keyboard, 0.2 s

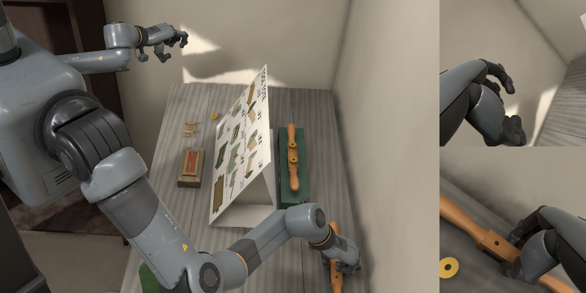R 304 1043 656, -1 100 0, 99 1 -12, 23, tips 17 25 123, 25 65 125, 6 65 125, -13 40 65. L -136 796 1274, 33 87 35, -68 48 -55, 21, tips 17 -20 108, 26 -72 109, 6 -44 75, -13 -40 67. Base. Camera 1063, 0 69 73, 100 0 0

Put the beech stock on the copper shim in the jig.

R> r3 x16 thumb 1 4 -2 index 0 -4 -2 middle 0 -4 -2 ring 0 0 -2
